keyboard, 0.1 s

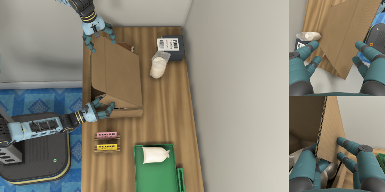R -32 1306 534, 90 -9 42, 42 -2 -91, 0, tips 19 -8 131, 19 6 130, -19 6 130, -19 -8 131. L -75 1073 704, 32 93 -18, -90 24 -38, 70, tips 18 43 131, 19 -43 131, -19 -43 131, -19 43 131. Base. Camera 1465, 8 91 40, 100 -9 0

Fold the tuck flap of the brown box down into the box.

L> d6 f6 s9 i3 e2 j1
